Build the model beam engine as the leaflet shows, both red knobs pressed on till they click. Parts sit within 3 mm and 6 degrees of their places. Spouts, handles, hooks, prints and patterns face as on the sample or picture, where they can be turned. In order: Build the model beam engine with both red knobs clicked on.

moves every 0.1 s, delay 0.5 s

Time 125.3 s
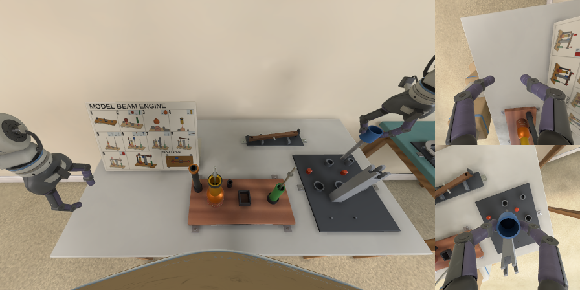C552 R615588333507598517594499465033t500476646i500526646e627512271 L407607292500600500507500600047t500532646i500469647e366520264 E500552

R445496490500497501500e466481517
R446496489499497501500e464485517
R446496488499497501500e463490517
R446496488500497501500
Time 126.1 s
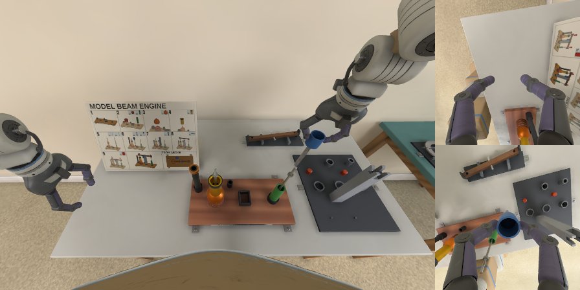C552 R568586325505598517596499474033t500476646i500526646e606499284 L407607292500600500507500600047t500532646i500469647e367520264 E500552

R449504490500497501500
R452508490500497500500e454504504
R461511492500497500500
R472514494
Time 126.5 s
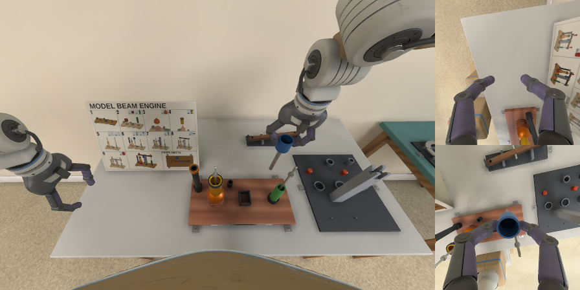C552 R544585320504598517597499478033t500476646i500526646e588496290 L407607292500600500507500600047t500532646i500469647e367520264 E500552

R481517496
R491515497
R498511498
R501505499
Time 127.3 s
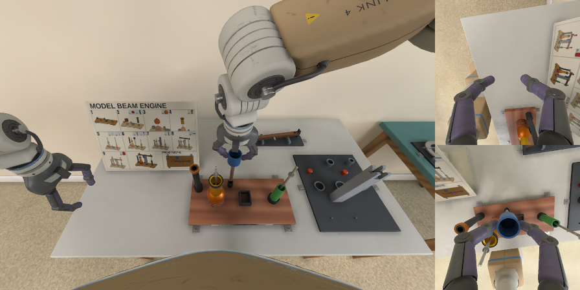C552 R512595315504599517599499484033t500476646i500526646e558502295 L408607292500600500507500600047t500532646i500469647e367520264 E500552

hold
R503498499
hold
hold
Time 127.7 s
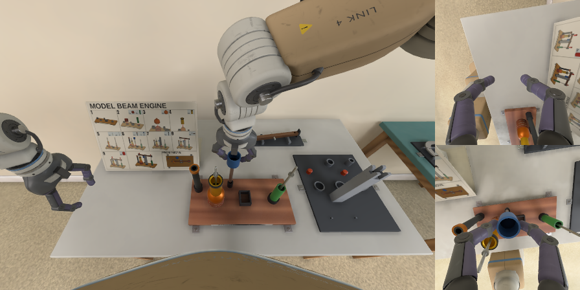C552 R512596315503599517599499484033t500476646i500526646e558503296 L407607292500600500507500600047t500532646i500469647e367520264 E500552

hold
hold
hold
hold
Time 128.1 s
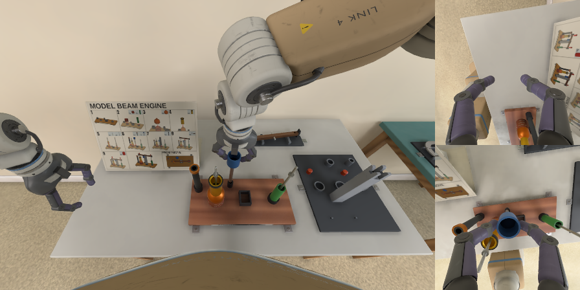C552 R512596315503599517599500484033t500476646i500526646e558503296 L407607292500600500507500600047t500532646i500469647e367520264 E500552

R501500499
R500502499499500500500
R500504499499500499500
R500504499
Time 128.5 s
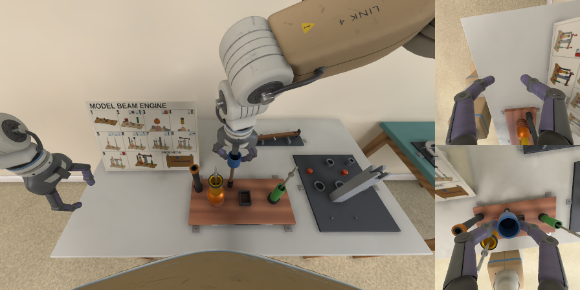C552 R512596315503599517599500484033t500476646i500526646e558503296 L407607292500600500507500600047t500532646i500469647e367520264 E500552

R501504499
R501504499
R501504498
R501504498
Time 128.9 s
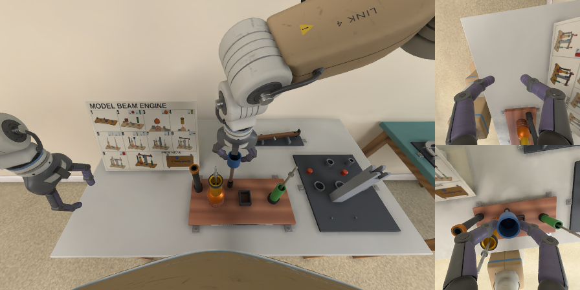C552 R512597315503599516599499484033t500476646i500526646e558504296 L407607292500600500507500600047t500532646i500469647e367520264 E500552

R501504499
R501504499
R501504499
R502504499
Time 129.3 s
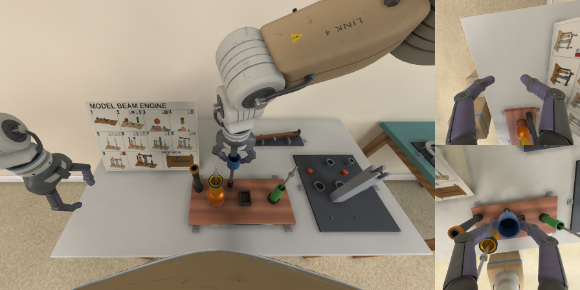C552 R512599315504599516599498484033t500476646i500526646e557505296 L407607292500600500507500600047t500532646i500469647e367520264 E500552

R502504499
R501504498
R501504498
R501504499
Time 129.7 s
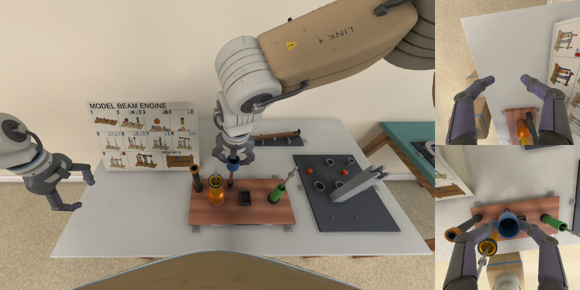C552 R512602315504599516599498484033t500476646i500526646e556507297 L407607292500600500507500600047t500532646i500469647e367520264 E500552

R501504499
R501502499
R501501499
hold
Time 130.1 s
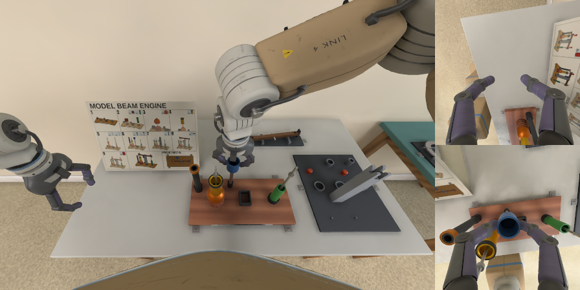C552 R512604315504599516599498484033t500476646i500526646e556509298 L407607292500600500507500600047t500532646i500469647e367520264 E500552

hold
Rt500511497i500481494
Rt500505499i500491498
Rt500499500i500501500
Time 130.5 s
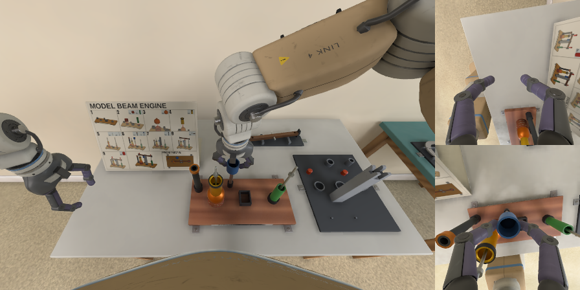C552 R512606315504599516599498484033t500476646i500526646e555510298 L407607292500600500507500600047t500532646i500469647e367520264 E500552

Rt500498500i500503500
Rt500496500i500504500
Rt500493500i500506500
Ri500504500
Ri500502500
hold
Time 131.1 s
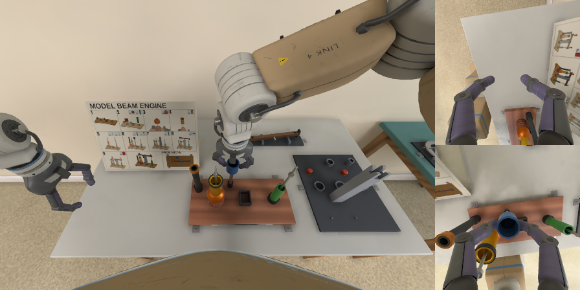C552 R512606315504599516599498484035t500475646i500527647e555510298 L407607292500600500507500600047t500532646i500469647e367520264 E500552

hold
hold
R501495499
R501490499
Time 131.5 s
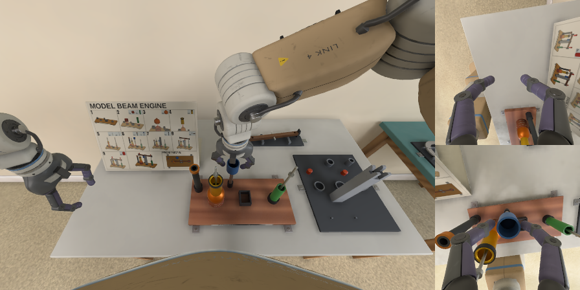C552 R512607315504599516599498484047t500469646i500532647e555510298 L407607292500600500507500600047t500532646i500469647e367520264 E500552

R501485498
R501480498500501500500
R502479499500505500500
R503481499499510500500
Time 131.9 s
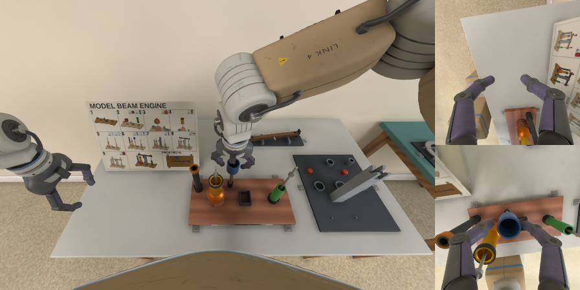C552 R512606315504599516599498484048t500467646i500532647e555510298 L407607292500600500507500600047t500532646i500469647e367520264 E500552

R506480499499514500500
R508479499499516501500
R512478498499517501500e506484493
R516479498499518500500e507481490
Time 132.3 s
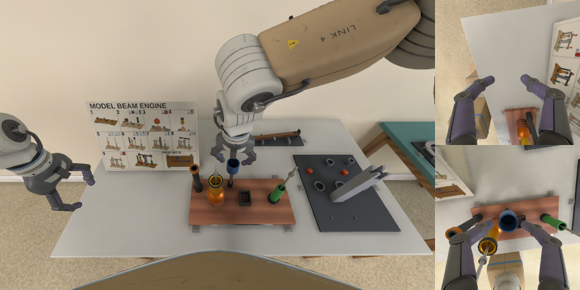C552 R512600315504599516598498482048t500467646i500532647e556506297 L407607292500600500507500600047t500532646i500469647e367520264 E500552

R518481498499518500500e510485492
R521483497499519500500e512486492
R522484497499519500500e514487493
R524485498499519501500e517491495
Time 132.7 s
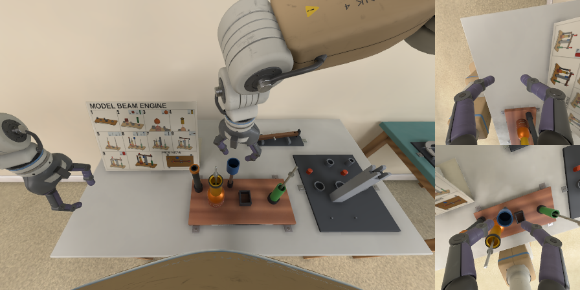C552 R514591315506599513592499462048t500467646i500532647e558502295 L407607292500600500507500600047t500532646i500469647e367520264 E500552

R524487498499518501500e518494497
R525489497499519500500e516491493
R525490497499519500500e516490492
R525490497500519501500
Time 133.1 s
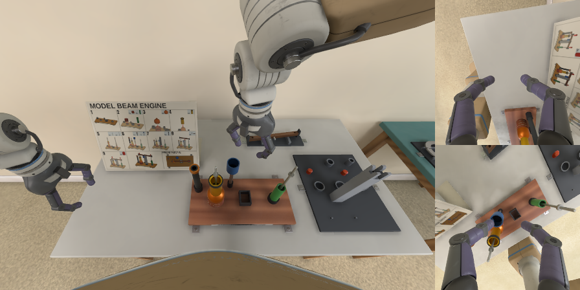C552 R522583314509599510578499438048t500467646i500532647e563495291 L407607292500600500507500600047t500532646i500469647e367520264 E500552

R525491497500518501500
R526492498499518500500
R526492498499518500500e517496493
R526493497500519501500e517493489
